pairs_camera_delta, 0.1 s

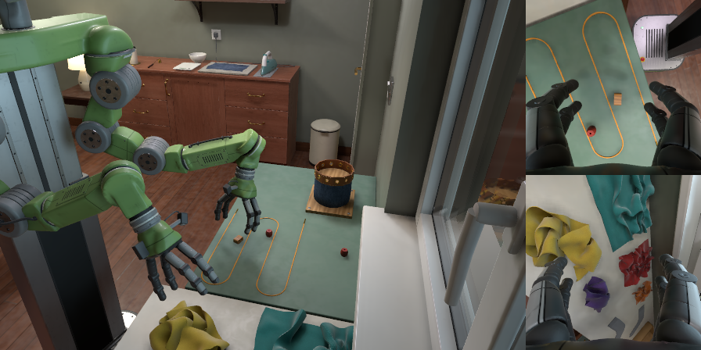R -160 234 828, 48 87 13, 69 -28 -66, 126, tips 18 -74 147, 18 74 147, -18 74 147, -18 -74 147. L -85 148 1246, -19 95 25, -81 -29 51, 101, tips 18 59 147, 18 -58 147, -18 -58 147, -18 58 147. Base. Camera 1638, 0 -87 -49

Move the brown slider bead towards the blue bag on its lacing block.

R: position x=+0 y=+0 z=+0 rotation rx=+0.0 ry=+0.0 rz=+0.1 thumb thumb_x=+0 thumb_y=+0 thumb_z=+0 index index_x=+0 index_y=+0 index_z=+0 middle middle_x=+0 middle_y=+0 middle_z=+0 ring ring_x=+0 ring_y=+0 ring_z=+0 | L: position x=-9 y=+28 z=+18 rotation rx=+0.1 ry=+0.0 rz=+0.0 grip=-14 thumb thumb_x=+0 thumb_y=-5 thumb_z=+0 index index_x=+0 index_y=+11 index_z=+0 middle middle_x=+0 middle_y=+11 middle_z=+0 ring ring_x=+0 ring_y=-11 ring_z=+0 | base forward=+0 left=+0 turn_left=+0.0
